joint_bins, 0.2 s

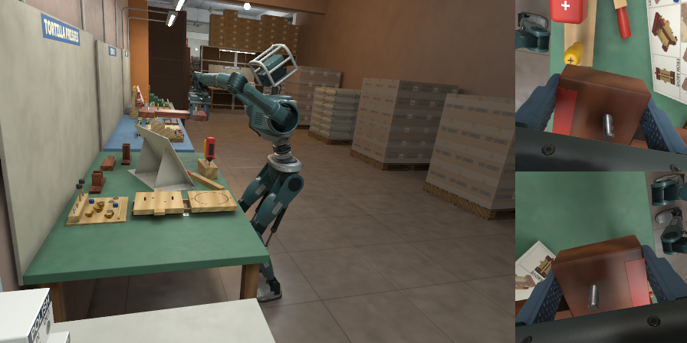R joints 126 42 -109 101 -64 91 148, 442 -187 1121, 2 1 -100, -100 5 -2, 75. L joints 121 10 -103 82 -59 87 155, 449 -11 1121, 2 -1 -100, 100 -5 2, 75. Torso joints 398. Base. Camera 684 1825 1387, -30 -91 -29, -96 28 8

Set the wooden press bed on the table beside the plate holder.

128 129 128 129 128 128 128 150 128 127 128 128 128 128 128 150 128 127 150 128
